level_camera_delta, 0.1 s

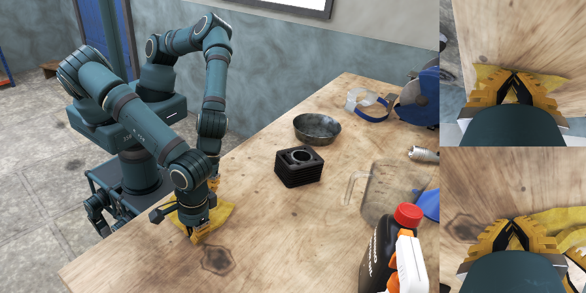R -56 605 494, 0 100 0, -61 0 79, 0. L -48 601 619, -15 93 -34, 91 0 -41, 0. Camera 1517, 0 58 82, 100 -1 0

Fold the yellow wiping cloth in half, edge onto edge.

R500503499500500500500 L508504513500520500500
